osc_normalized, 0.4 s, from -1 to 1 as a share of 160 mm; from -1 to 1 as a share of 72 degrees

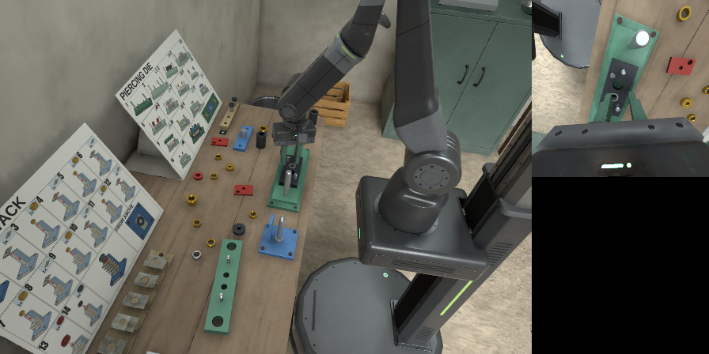R 379 -130 76, 0 0 -100, 94 34 0, 29. Base. Camera 381 665 775, 6 -71 -70, -99 -14 6

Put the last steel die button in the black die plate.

[0.283, 0.478, 0.027, -0.001, 0.001, 0.000, 0.42, 0.000, 0.000, 0.000]
